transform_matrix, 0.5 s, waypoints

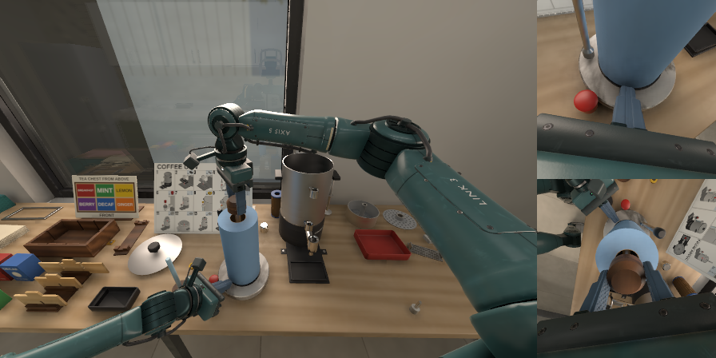R 493 -36 302, 0 0 -100, 95 30 0, 48. L 449 23 35, 48 -62 -62, -79 -61 -1, 0. Base. Camera 115 -23 591, 84 -22 -50, -25 -97 0
right matrix: -0.297 0.955 -0.002 0.493 0.955 0.297 0.003 -0.036 0.004 -0.001 -1.000 0.302; gripper: 0.048
left matrix: 0.375 -0.793 0.480 0.449 -0.495 -0.609 -0.620 0.023 0.784 -0.005 -0.621 0.035; gripper: 0.000
base: 0.000 0.000 0.000

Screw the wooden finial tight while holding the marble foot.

right matrix: 0.647 0.762 0.000 0.494 0.762 -0.647 0.004 -0.036 0.003 -0.003 -1.000 0.299; gripper: 0.038
left matrix: 0.389 -0.791 0.471 0.448 -0.510 -0.611 -0.605 0.025 0.767 -0.005 -0.642 0.026
